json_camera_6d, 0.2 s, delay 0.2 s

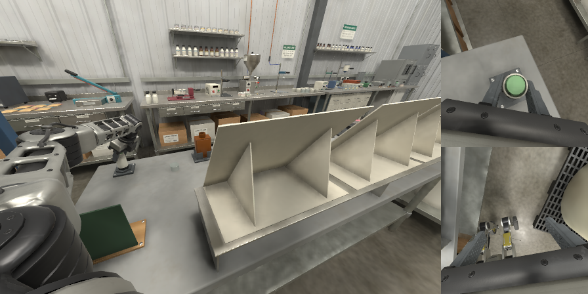R 430 110 95, 0 88 47, 80 29 -54, 110. L -476 43 693, -57 66 49, 21 -46 86, 40. Base. Camera 447, 0 -88 -47
{"right": {"position": [0.430, 0.110, 0.095], "rotation": [0.606, -0.371, 0.704, 0.795, 0.285, -0.535], "gripper": 0.110}, "left": {"position": [-0.476, 0.043, 0.693], "rotation": [-0.794, -0.595, -0.121, 0.213, -0.460, 0.862], "gripper": 0.040}, "base": [0.000, 0.000, 0.000]}

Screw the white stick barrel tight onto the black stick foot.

{"right": {"position": [0.430, 0.110, 0.095], "rotation": [0.606, -0.371, 0.703, 0.795, 0.285, -0.535], "gripper": 0.110}, "left": {"position": [-0.475, 0.043, 0.693], "rotation": [-0.710, -0.700, 0.078, 0.490, -0.412, 0.768], "gripper": 0.031}, "base": [0.000, 0.000, 0.000]}
